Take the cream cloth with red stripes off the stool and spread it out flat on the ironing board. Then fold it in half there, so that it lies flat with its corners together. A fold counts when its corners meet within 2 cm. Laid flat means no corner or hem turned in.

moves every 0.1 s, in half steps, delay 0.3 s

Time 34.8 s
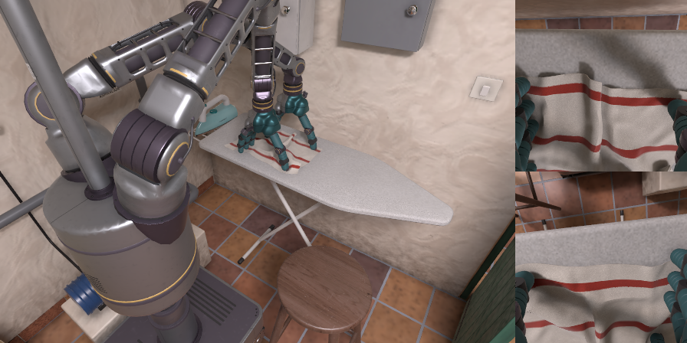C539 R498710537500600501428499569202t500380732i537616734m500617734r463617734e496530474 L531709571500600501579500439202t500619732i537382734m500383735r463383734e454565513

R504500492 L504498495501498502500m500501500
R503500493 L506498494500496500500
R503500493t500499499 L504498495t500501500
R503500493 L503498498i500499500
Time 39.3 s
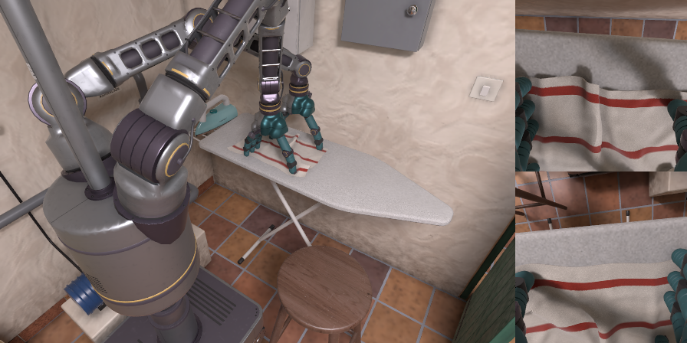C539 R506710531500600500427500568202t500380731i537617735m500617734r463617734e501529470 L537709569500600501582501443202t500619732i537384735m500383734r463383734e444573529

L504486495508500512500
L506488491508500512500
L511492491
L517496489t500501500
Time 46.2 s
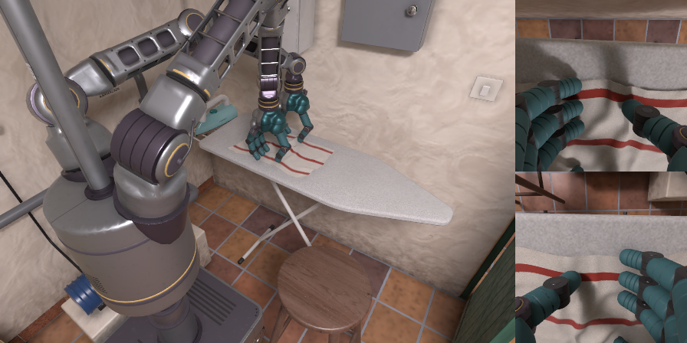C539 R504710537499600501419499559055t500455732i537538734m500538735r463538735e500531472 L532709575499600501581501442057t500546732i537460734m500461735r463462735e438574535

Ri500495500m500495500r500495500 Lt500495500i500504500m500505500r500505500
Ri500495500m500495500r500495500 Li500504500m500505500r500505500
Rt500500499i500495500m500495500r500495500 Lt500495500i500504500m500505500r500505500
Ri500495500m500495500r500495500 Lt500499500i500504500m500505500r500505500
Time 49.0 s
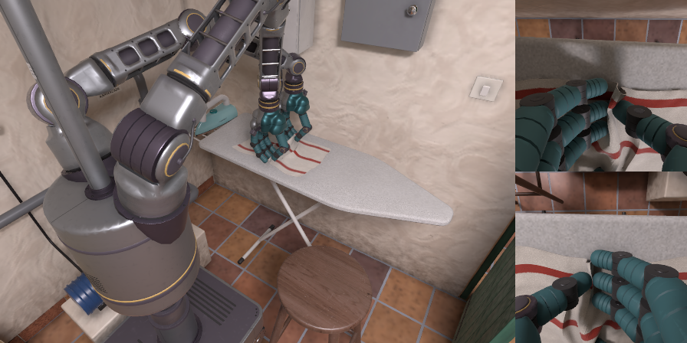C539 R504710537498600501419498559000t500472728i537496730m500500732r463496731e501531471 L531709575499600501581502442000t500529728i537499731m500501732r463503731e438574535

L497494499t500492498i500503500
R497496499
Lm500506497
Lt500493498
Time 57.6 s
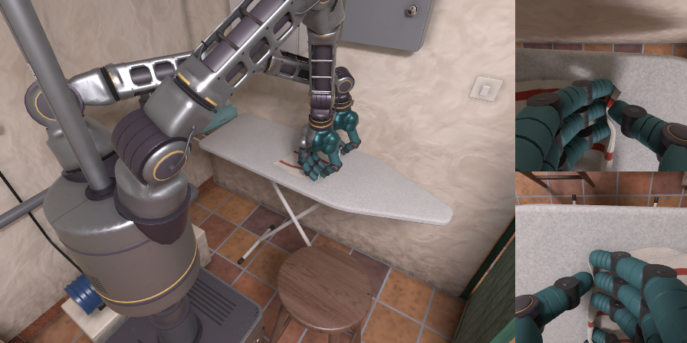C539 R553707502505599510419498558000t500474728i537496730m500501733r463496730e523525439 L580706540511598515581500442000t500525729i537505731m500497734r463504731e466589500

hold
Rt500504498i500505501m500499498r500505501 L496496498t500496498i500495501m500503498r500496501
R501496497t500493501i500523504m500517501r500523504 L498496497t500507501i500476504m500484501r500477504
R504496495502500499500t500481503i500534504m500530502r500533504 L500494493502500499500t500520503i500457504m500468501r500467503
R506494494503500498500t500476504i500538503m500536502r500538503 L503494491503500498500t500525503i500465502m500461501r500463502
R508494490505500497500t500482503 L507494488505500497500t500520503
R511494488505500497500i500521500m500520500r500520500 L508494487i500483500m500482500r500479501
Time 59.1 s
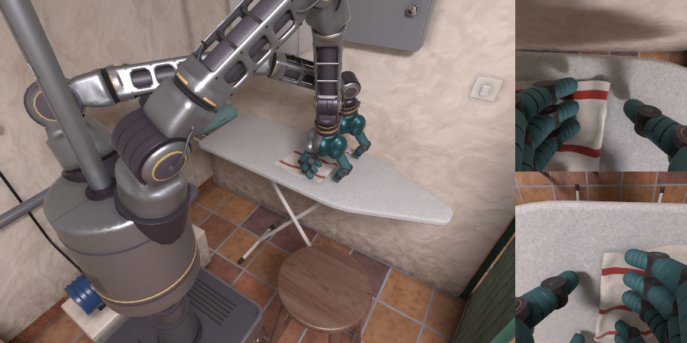C539 R561706496510598518419498559068t500451732i537547734m500547735r463547735e524522433 L588706534516596522581500442068t500550732i537453735m500453734r463453734e469590491

R518482483505500497500 L515484483504502495500
R514464488 L512466485
R499440498499500498500 L497440499
R482424512496500501500 L474426512497500502500
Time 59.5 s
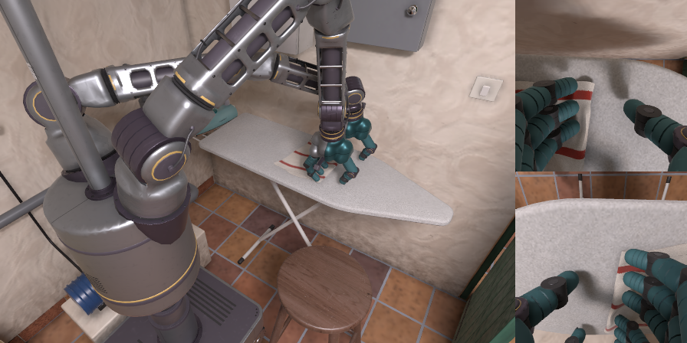C539 R566705492514596523419498558068t500451732i537547734m500547735r463547735e525521430 L594705530519594527581500442068t500550732i537453735m500453734r463453734e471591488

R458430530493500504500 L451430530491500504500
R440452547490500507500 L427448546486500507500
R429470559488500510500 L415466556482500509500
R424476562488500510500 L413472560482500509500
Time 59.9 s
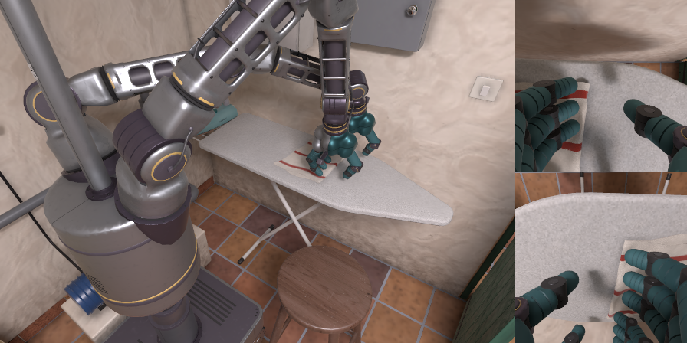C539 R565693492514596523419498558068t500451732i537547734m500547735r463547735e520513423 L593694531520594527581500442068t500550732i537453735m500453734r463453734e468577493

R426474559489500509500 L413470557483500511500
R424472555489500509500 L412468556483500511500e457496569
R425472557491500508500 L411470557482500512500
R426472559491500508500 L410472560482500512500
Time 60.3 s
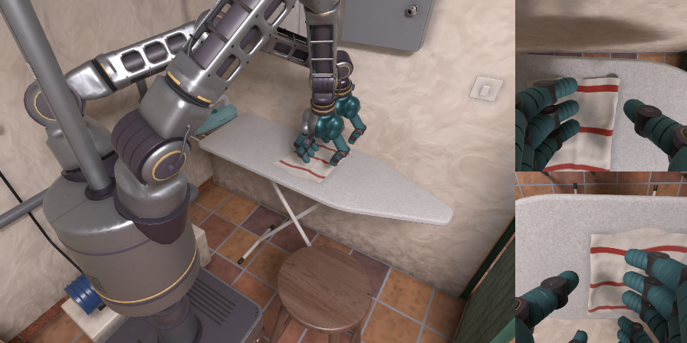C539 R551687504508599515419498559068t500451732i537547734m500547735r463547735e516511430 L576687542516597518581498441068t500550732i537453735m500453734r463453734e457564508

R426474559489498509500 L414472559483500511500
R430474554489498509500 L417474555483500511500
R442478546493500507500 L427478546485500510500
R454482535494500506500 L446482534488500508500
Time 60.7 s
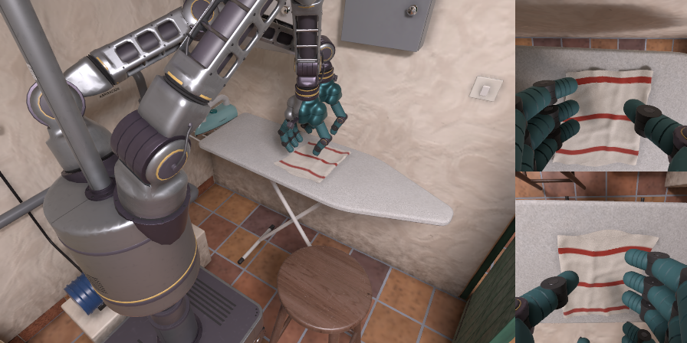C539 R536682516503600508419498559068t500451732i537547734m500547735r463547735e512512438 L559682553509599507581497441068t500550732i537453735m500453734r463453734e446559522

R470490520 L467488519
L484494508
L493496500
L496496498499500503500
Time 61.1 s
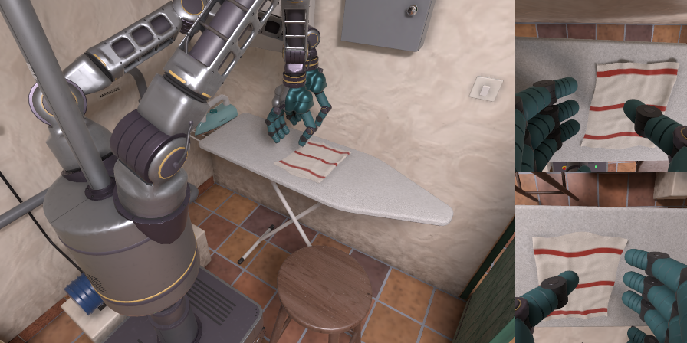C539 R525678525498600502419498559068t500451732i537547734m500547735r463547735e510514444 L546678562505600499581495442068t500550732i537453735m500453734r463452734e440558528

R497496499
hold
L494498499
hold
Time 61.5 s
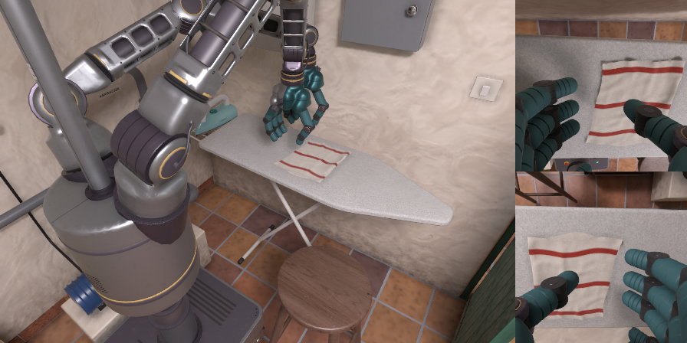C539 R525678525498600502419497559068t500451732i537547734m500547735r463547735e510514443 L545678563504600498581496442068t500550732i537453735m500453734r463452734e440559528

hold
hold
hold
L499496498
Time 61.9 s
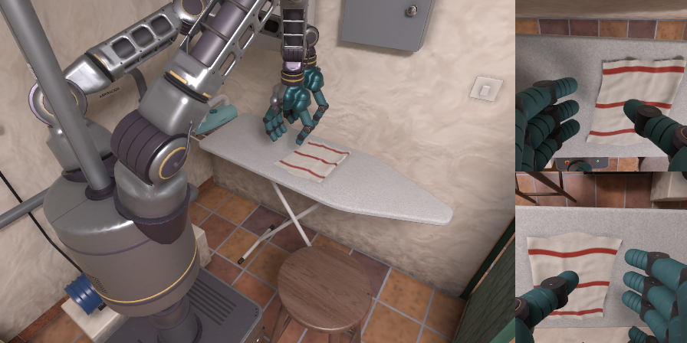C539 R525678525497600502419497559068t500451732i537547734m500547735r463547735e510514443 L544678563503600498581496442068t500550732i537453735m500453734r463452734e440559528

hold
L499496498
hold
hold
R506506494504494499500t500497500i500503500m500503500r500503500
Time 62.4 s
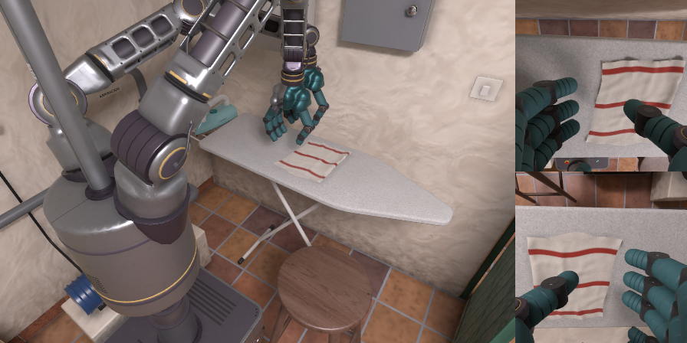C539 R525678525497600502419497559068t500451732i537547734m500547735r463547735e510514443 L545678563503600498581496442068t500550732i537453735m500453734r463452734e440560528

R517518489509486499500t500491500i500508500m500508500r500508500
R527528482512478499500t500486500i500513500m500513500r500513500
R531532482515476497500
R531534482518474498500
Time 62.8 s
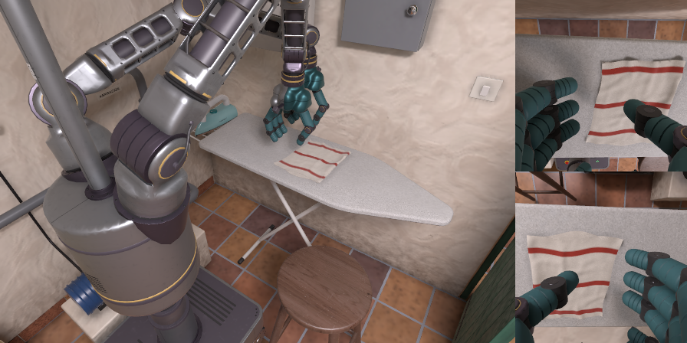C539 R526680524498600504416496555073t500448732i537550734m500550735r463550735e512514442 L545678563503600498581496442068t500550732i537453735m500453734r463452734e441560528

R530536480518474498500t500497500
R533534481516474499500
R533534481516474499500
R534536482518476498500
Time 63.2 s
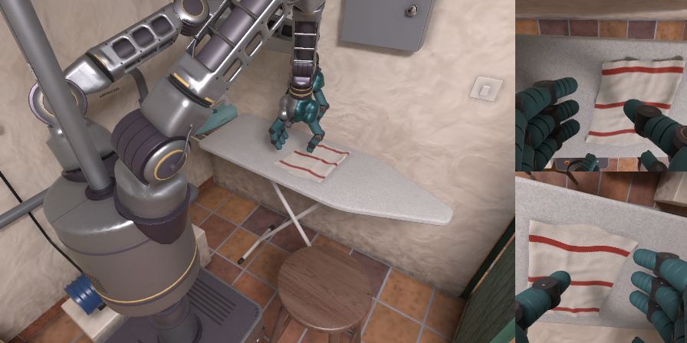C539 R533688521497599514408492537094t500437732i537560734m500560735r463560735e519518435 L545678563503600498581496442068t500550732i537453735m500453734r463452734e440560528

R533538481518476498500
R529538483516478499500
R526540485513480498500
R515540490509488499500
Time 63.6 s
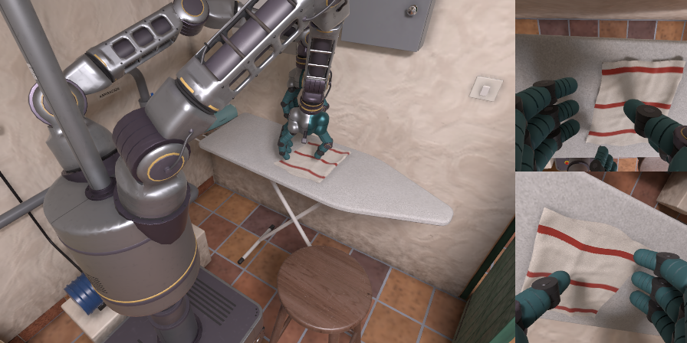C539 R541696518495597524402490518094t500437732i537560734m500560735r463560735e530526426 L545678563503600498581496442068t500550732i537453735m500453734r463452734e440560528

R507536496506496498500 L496496501
R499532498
R497526499
R496514498
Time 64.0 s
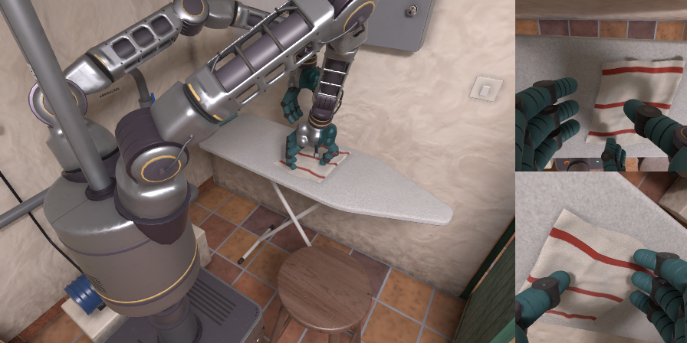C539 R545705516492595529401490507094t500437732i537560734m500560735r463560735e537535421 L545678563503600498581496442068t500550732i537453735m500453734r463452734e440560528

R493506497
hold
hold
R497506495500502500500t500496501i500503501m500503500r500503500
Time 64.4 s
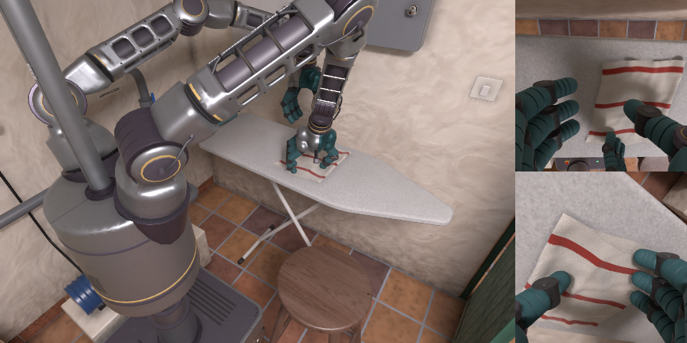C539 R545708516494595531401491508094t500438732i537560734m500560735r463560735e537535424 L545678563503600498581496442068t500550732i537453735m500453734r463452734e440560528

R498506494501506497500t500490501i500508501m500507500r500507500
R502504492501508497500t500489501i500509501
R503506491499508498500t500490500i500510501
R502506492499508498500t500493500i500510501
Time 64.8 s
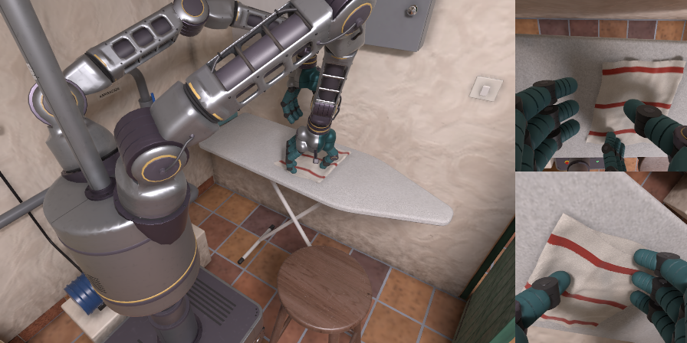C539 R545708516495595531401492509098t500436732i537561734m500563735r463563735e536534425 L545678563503600498581496442068t500550732i537453735m500453734r463452734e440560528

R502506492499508498500t500494499i500509500
hold
R497504495502504499500i500503501m500499500
R495504496t500504500i500497501m500498500r500498500
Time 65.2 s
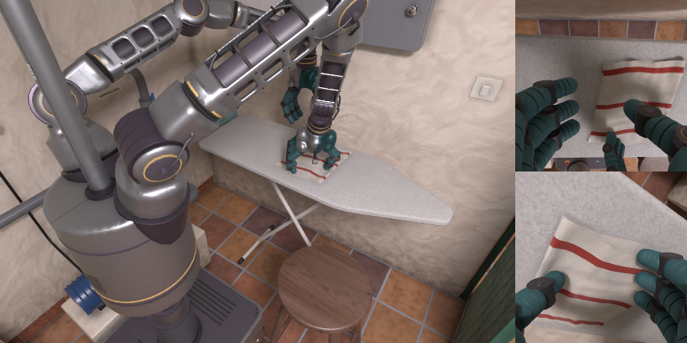C539 R547708514497595530401493514111t500428732i537566734m500567735r463567735e535533426 L545678563503600498581496442068t500550732i537453735m500453734r463452734e440560528

Rt500509500i500494500m500496500r500496500
Rt500511500i500493500m500496500r500495500
R494498499499500491500t500507500i500496500m500499500r500498500
R494488499500496486500t500499500i500500501m500504500r500504500
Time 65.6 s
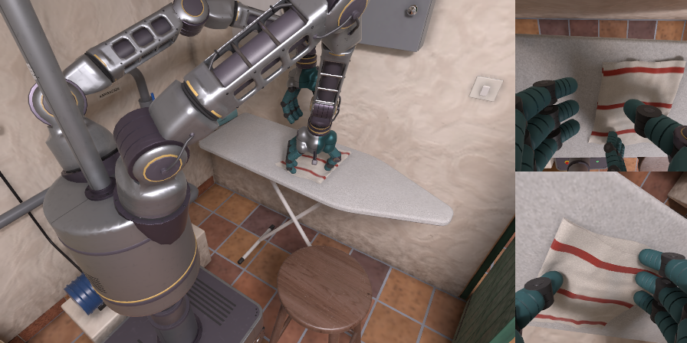C539 R547708514497595531402492516109t500428731i537568734m500565735r463565735e535533426 L545678563503600498581496442068t500550732i537453735m500453734r463452734e440560528

R495486503502488484500t500494501i500504501m500507500r500507500
R494490509502480489500t500493500r500507500
R494494513500476493500
R493496514499476496500i500502500 L496496498
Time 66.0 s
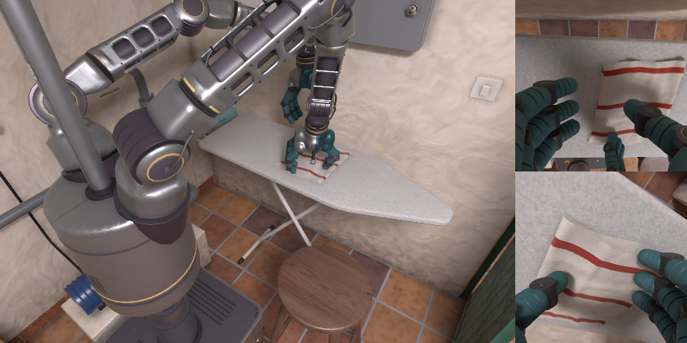C539 R546707515502595532401498512107t500432732i537568735m500567735r463566735e529528431 L545678563503600498581496442068t500550732i537453735m500453734r463452734e441560528

R491498516500476500500t500499500 L497496499
R491500516499476503500i500501500
R496500515499476503500
R494502513501476504500
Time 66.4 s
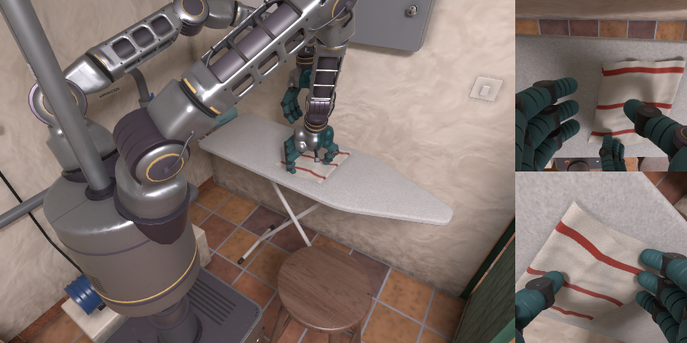C539 R545707518499595531400501494114t500427732i537570735m500570735r463570735e533531428 L545678563503600498581496442068t500550732i537453735m500453734r463452734e440560528

R497508509500486507500
R501512504499496510500 L496496498
R499510503501500509500i500499500
hold
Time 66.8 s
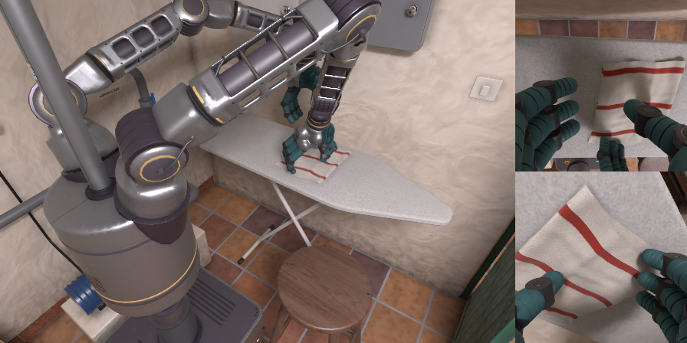C539 R544708520491596528402497479114t500427732i537572734m500570735r463570735e541541422 L545678563503600498581496442068t500550732i537453735m500453734r463452734e440560528

R494504499
Ri500499500
R497504499502502499500t500497501i500501501m500503500r500502500
R502504496502508499500t500490500i500508501m500509500r500508500
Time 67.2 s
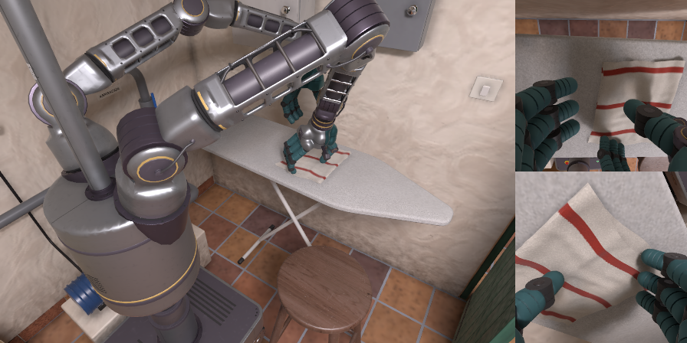C539 R544708520487595527403493479114t500427732i537571734m500570735r463570735e543545419 L545678563503600498581496442068t500550732i537453735m500453734r463452734e440560528

R507504493502514499500t500484500i500513501m500512500r500511500
R508504490502516499500t500484500i500515501
R507504488502516499500t500487499i500513500r500505500
R508504487502516499500i500509500
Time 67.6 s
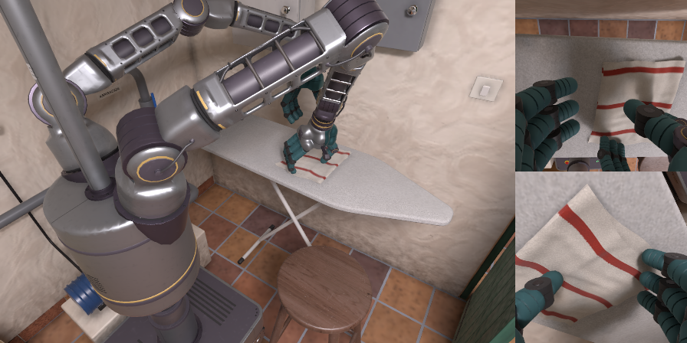C539 R546708520488595528402493483128t500421732i537575735m500577735r463577735e543544419 L545678563503600498581496442068t500550732i537453735m500453734r463452734e440560528

R507504488502516499500i500506499
R505502489499514498500t500498500i500503500
R504502492499510498500t500500501i500501500
R503502493500508500500t500503501i500502500
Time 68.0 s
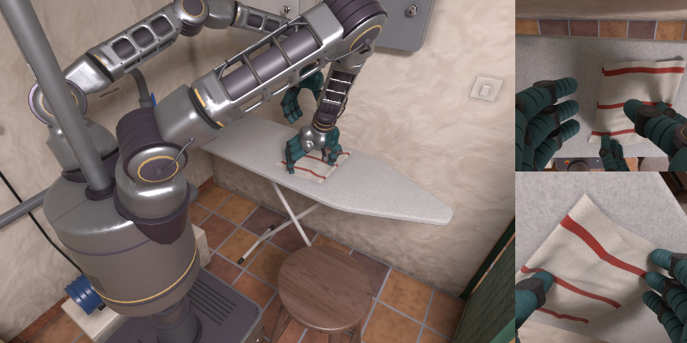C539 R548709518492595530400493493144t500410731i537587735m500582735r463581735e541541420 L545678563503600498581496442068t500550732i537453735m500453734r463452734e440560528

Rt500509501i500497501m500498500r500498500
R498502497500502500500t500514501i500493501m500495500r500496500
Rt500520500i500489501m500492500r500493500
Rt500518500i500488501m500493500r500493500
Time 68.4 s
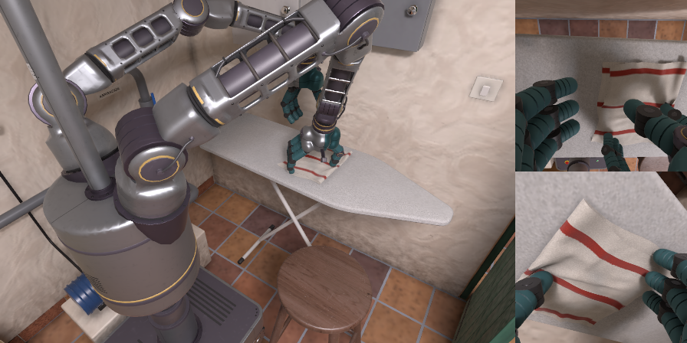C539 R549709517494595530400494498142t500411732i537590734m500582735r463581735e540539421 L545678563503600498581496442068t500550732i537453735m500453734r463452734e440560528

R496504498t500512500i500490501
Rt500504500r500498500
Rt500499500i500494500
Rt500499500i500494500
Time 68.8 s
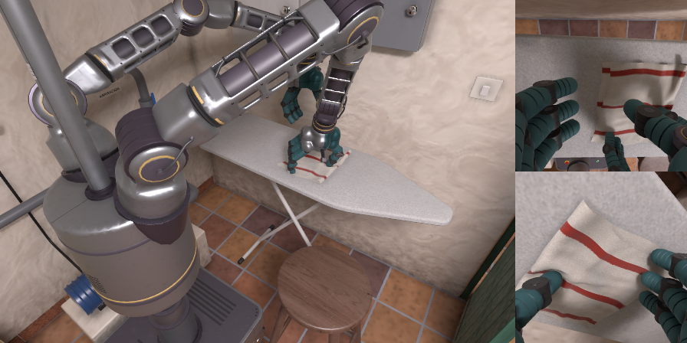C539 R549708517494595530400494498118t500427732i537585735m500574735r463574735e540539421 L545678563503600498581496442068t500550732i537453735m500453734r463452734e440560528

R498494497t500505500i500490500m500496500r500496500
R498474497500502500500t500515499i500485501m500490500r500490500
R493464497500506500500t500518499i500486501m500488500r500488500
R488468496499510503500t500518498i500487499m500487499r500487499
R482486495499514506500t500499501i500499500m500499500r500499500
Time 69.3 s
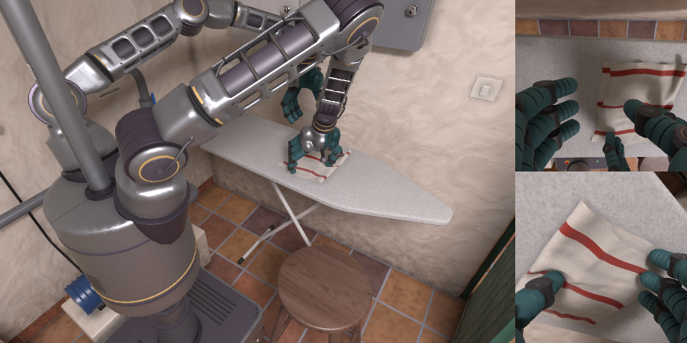C539 R549708517494595530400494498114t500429732i537578734m500572735r463572735e540538420 L545678563503600498581496442068t500550732i537453735m500453734r463452734e440560528

R487496494499516506500t500500501i500497500m500497500r500497500
R487498494499516506500t500504501i500494500m500493500r500493500
R487496494499514506500t500512500i500488500m500488500r500488500
R484496494498514504500t500512500i500488500m500488500r500488500
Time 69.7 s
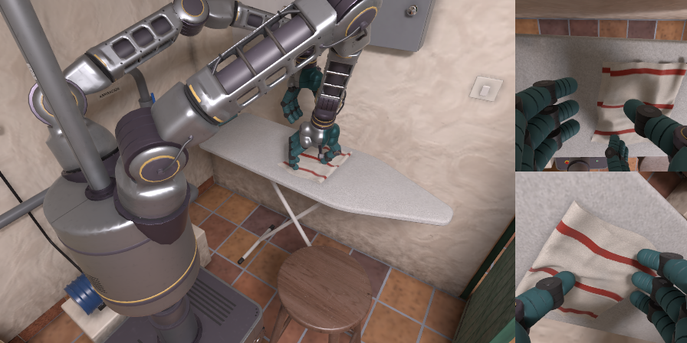C539 R547704516494595530401491507089t500443731i537566735m500561734r463561734e537534420 L545678563503600498581496442068t500550732i537453735m500453734r463452734e440560528

R484498494498514504500t500512500i500488500m500488500r500488500
R485498496499514503500t500512500i500488500m500488500r500488500
Rt500512500i500488500m500488500r500488500
Rt500512500i500488500m500489500r500488500
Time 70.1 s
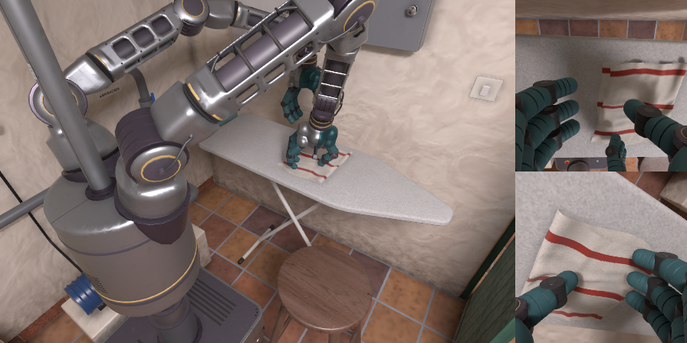C539 R545704515494595530402488518068t500453732i537555735m500549734r463549735e536532422 L545678563503600498581496442068t500550732i537453735m500453734r463452734e440560528

Rt500510500i500488500m500489500r500488500
R497496499500500500500t500505500i500488500m500489500r500489500
R494496499500504500500t500504500i500488500m500495500r500495500
R491496497499508503500i500494500m500496500r500496500
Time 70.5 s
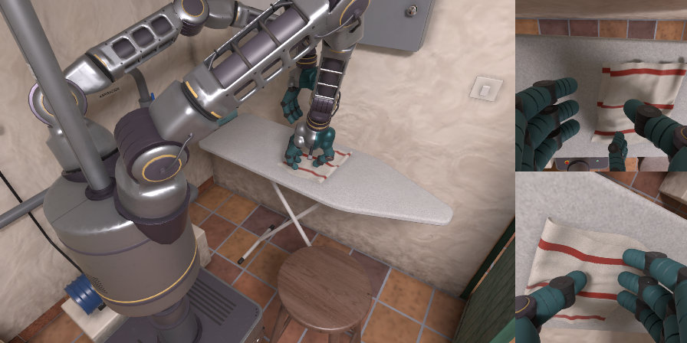C539 R544704515494595531404487523041t500466732i537541735m500535734r463535735e535531423 L545678563503600498581496442068t500550732i537453735m500453734r463452734e440560528

R488496496498510504500i500494500m500498500
R487498494498512504500t500506498i500498499m500497499r500496499
R485498496499514506500t500501500i500497500m500499500r500499500
R484496494499516506500t500499500i500499500
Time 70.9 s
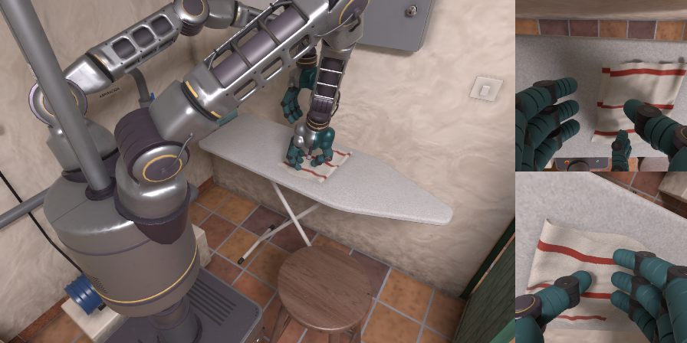C539 R543704514494595531405486527028t500471732i537529735m500527734r463527735e534530423 L545678563503600498581496442068t500550732i537453735m500453734r463452734e440560528

R486496493498516504500
R487498494499514503500
R489498498499510503500
hold
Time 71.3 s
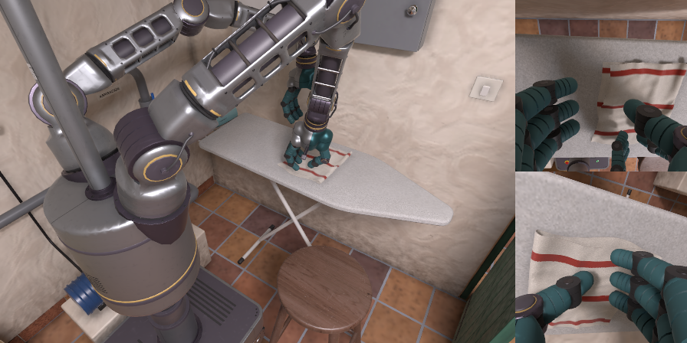C539 R540704513494595530409482537025t500473731i537526735m500526734r463525734e532528425 L545678563503600498581496442068t500550732i537453735m500453734r463452734e440560528

R496496498
hold
hold
R498498497 L514508488503504498500t500505500i500495500m500494500r500495500
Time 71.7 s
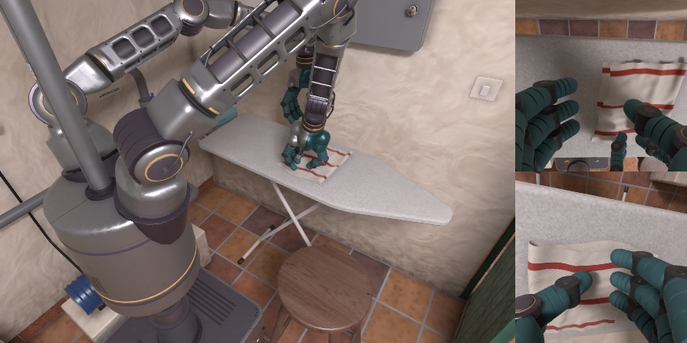C539 R539704513494595530411481542026t500472732i537526735m500526734r463525735e531528426 L545678563503600498581496442068t500550732i537453735m500453734r463452734e440560528

R501498494501502497500 L533520478509508496500t500511500i500489500m500489500r500489500
R503498493 L550530467512510497500t500516500i500484500m500484500r500485500
R503498493501502497500 L557530467516512495500t500519500i500482500m500482500r500483500
R503498493501502497500 L559534466516512495500t500519500i500482500m500482500r500482500
R503498493501504497500 L556534465517512493500t500517500i500484500m500484500r500484500
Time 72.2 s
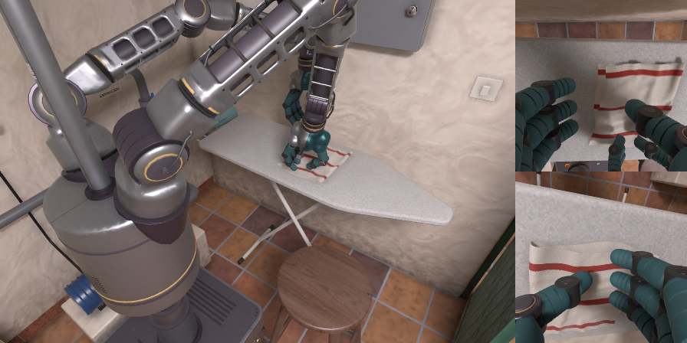C539 R540705512495595531412482543026t500472732i537526735m500526734r463525735e531527426 L550681560504600501579497439082t500556732i537446735m500446735r463446734e445562524

R503496493 L557534467516512492500
R503496493499502496500 L556534465516514492500
R503500493499502496500 L552534470514512493500
R501502494 L544536473513510494500
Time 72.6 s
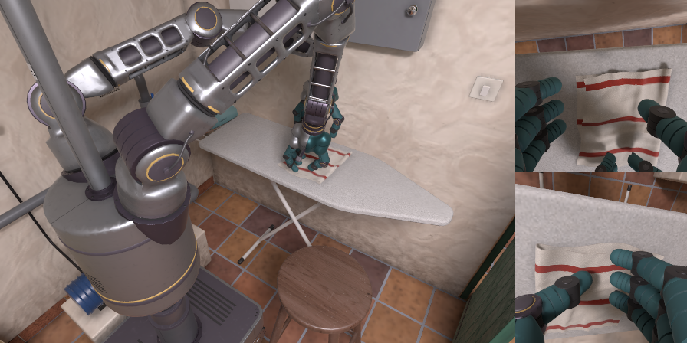C539 R541705511497595531412483545026t500472732i537526735m500526734r463525735e530526427 L563689553507599510573502432124t500577732i537425735m500425735r463425734e454568515

R501506494499502498500 L529536483510508493500
R499508498499502498500 L517538489e512540490
R496508501 L505532497504502495500e509538499
R496508501 L499530498
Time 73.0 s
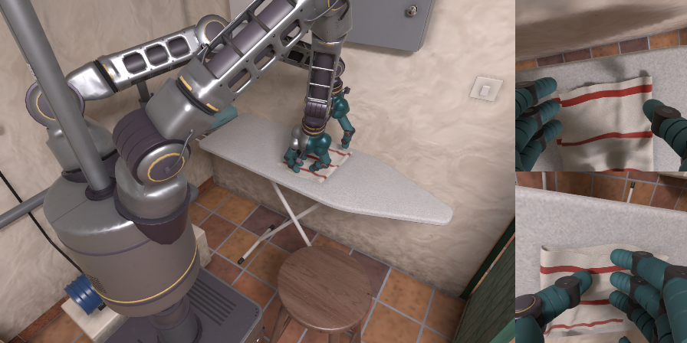C539 R542706510499595531412484546026t500472732i537526735m500526734r463525735e528525429 L573697548511598518567506426130t500580732i537422735m500422735r463422734e461576507

R499508498 L497526499
R497508499 L496526498
R499506498 L497516499
hold
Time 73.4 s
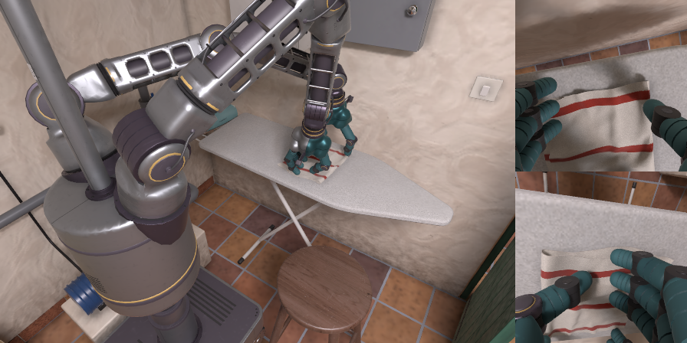C539 R542708510500595531413485546026t500472732i537526734m500526734r463525735e528527432 L576704547513597520567506426130t500580732i537422735m500422735r463422734e462581506

L497498502
hold
Rt500500501
Rt500496501i500503501m500503500r500504500
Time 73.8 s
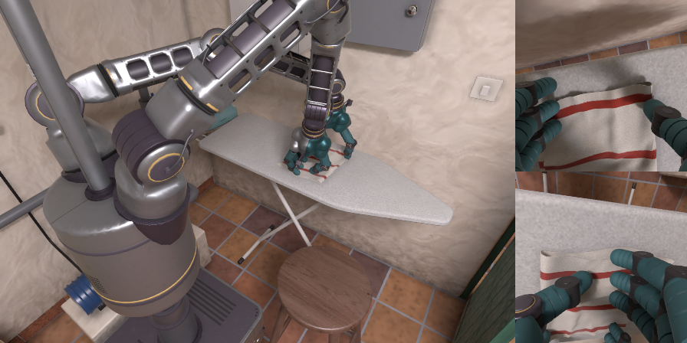C539 R542708510499595531413485546026t500472731i537526734m500526734r463525735e529527431 L576707547514597520566506426130t500581732i537422735m500422735r463422734e462582506

R501506497501498497500t500489501i500510501m500509500r500510500 L496500501
R502504496501496494500t500481500i500514500m500514500r500515500 L496502501t500501499
R504504495501496494500t500476500i500524501m500517500r500517500 Lr500499501
R505504497501496494500t500470500i500528500m500517500r500516500
R508504494499494496500t500470500i500524499r500511500
